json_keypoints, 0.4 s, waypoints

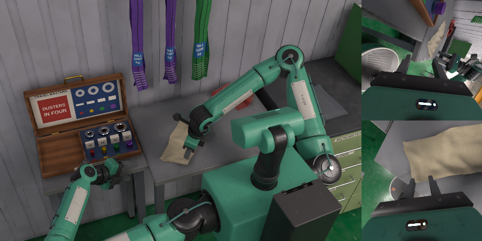R 429 68 54, 14 14 -98, 72 -70 0, 36. L 421 312 59, 23 -83 -50, 14 -48 86, 58. Base. Camera -528 554 1282, 65 -30 -70, -40 -92 3
{"right": {"points": [412.4, 51.5, 171.8, 408.5, 87.4, 54.0, 449.0, 48.1, 54.1]}, "left": {"points": [393.3, 411.7, 119.1, 426.9, 293.0, 92.4, 415.9, 330.9, 24.8]}, "base": [0.0, 0.0, 0.000]}

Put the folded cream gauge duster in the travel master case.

{"right": {"points": [418.1, 61.9, 134.2, 407.5, 91.0, 14.9, 447.9, 51.7, 15.0]}, "left": {"points": [393.3, 411.8, 119.0, 426.9, 293.1, 92.3, 415.8, 331.0, 24.7]}, "base": [0.0, 0.2, 0.000]}
